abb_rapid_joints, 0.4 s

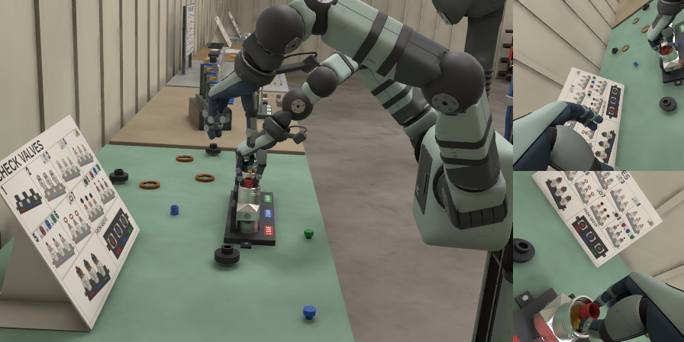R joints 138 8 63 101 56 -6 -8, 511 10 131, 1 0 -100, 98 21 1, 6, tips 12 26 105, 13 54 106, 6 37 56, -8 35 50. L joints 162 35 28 65 59 -62 -90, 504 349 315, -1 0 -100, -82 57 1, 66, tips 13 0 105, 20 -79 106, 5 -78 106, -8 -34 55. Torso joints 621. Base. Camera 365 1294 547, 10 -95 -29, -99 -12 5
T_ROB_R: MoveAbsJ [138.3,8.3,62.8,100.5,56.0,-6.1,-7.9], vmax, fine, tool0;
T_ROB_R: g_MoveTo 6.3;
T_ROB_R: Set_thumb [12.3,26.4,105.2];
T_ROB_R: Set_index [12.5,53.9,105.8];
T_ROB_R: Set_middle [5.7,36.8,56.0];
T_ROB_R: Set_ring [-8.0,35.1,49.6];
T_ROB_L: MoveAbsJ [161.8,35.5,28.1,64.9,59.1,-61.6,-90.0], vmax, fine, tool0;
T_ROB_L: g_MoveTo 66.2;
T_ROB_L: Set_thumb [12.7,0.3,104.7];
T_ROB_L: Set_index [20.1,-78.7,105.6];
T_ROB_L: Set_middle [5.1,-78.2,105.7];
T_ROB_L: Set_ring [-8.2,-33.8,55.3];
Set_torso [621.2];
Set_base [0.0,0.0,0.0];

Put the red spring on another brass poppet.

T_ROB_R: MoveAbsJ [138.2,8.7,62.6,100.7,55.9,-6.0,-8.0], vmax, fine, tool0;
T_ROB_R: g_MoveTo 0.0;
T_ROB_R: Set_thumb [13.4,34.8,103.4];
T_ROB_R: Set_index [13.5,45.5,103.7];
T_ROB_R: Set_middle [5.6,36.8,56.0];
T_ROB_R: Set_ring [-8.0,35.1,49.5];
T_ROB_L: MoveAbsJ [161.7,35.4,28.1,64.8,59.1,-61.6,-90.0], vmax, fine, tool0;
T_ROB_L: g_MoveTo 65.9;
T_ROB_L: Set_thumb [12.8,0.1,104.8];
T_ROB_L: Set_index [20.1,-78.8,105.6];
T_ROB_L: Set_middle [5.1,-78.3,105.7];
T_ROB_L: Set_ring [-8.2,-33.6,55.2];
